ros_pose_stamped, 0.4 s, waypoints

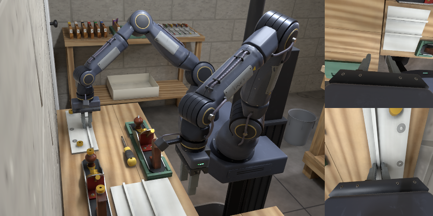R 557 -199 881, 0 0 -100, 100 2 0, 14. L 351 404 1030, 0 0 -100, 0 -100 0, 47. Base. Camera 651 1018 1612, -29 -83 -47, -95 30 6
right_pose: {position: {x: 0.5571, y: -0.1991, z: 0.8815}, orientation: {x: -0.701, y: -0.713, z: 0.000, w: 0.000}}
right_gripper: {position: 0.0136}
left_pose: {position: {x: 0.3514, y: 0.4039, z: 1.0299}, orientation: {x: 1.000, y: 0.000, z: 0.002, w: 0.002}}
left_gripper: {position: 0.0471}
base: {forward: 0.0000, left: 0.0000, turn_left: 0.000}

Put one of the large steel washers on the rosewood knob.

right_pose: {position: {x: 0.5619, y: -0.2006, z: 0.9015}, orientation: {x: -0.705, y: -0.709, z: 0.001, w: -0.003}}
left_pose: {position: {x: 0.3514, y: 0.4041, z: 1.0298}, orientation: {x: 1.000, y: 0.000, z: 0.002, w: 0.002}}
